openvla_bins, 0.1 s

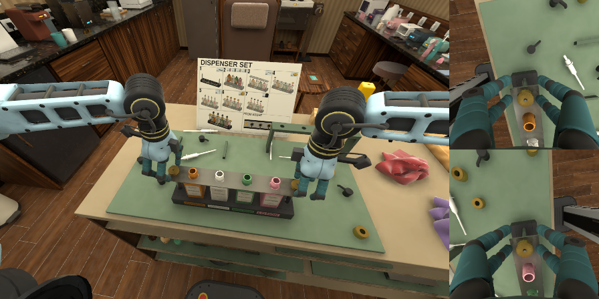R 208 92 445, 8 69 72, -27 71 -65, 38, tips 19 -27 131, 19 27 131, -19 28 131, -19 -28 131. L -160 50 479, -8 64 76, 28 -72 64, 38, tips 19 27 131, 19 -27 131, -19 -28 131, -19 28 131. Base. Camera 545, 0 -67 -74

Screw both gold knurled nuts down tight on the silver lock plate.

127 126 129 128 102 99 87 128 128 128 128 128 128 128 128 128 128 128 128 129 130 127 128 109 107 88 128 128 128 128 128 128 128 128 128 128 128 128 128 128 128
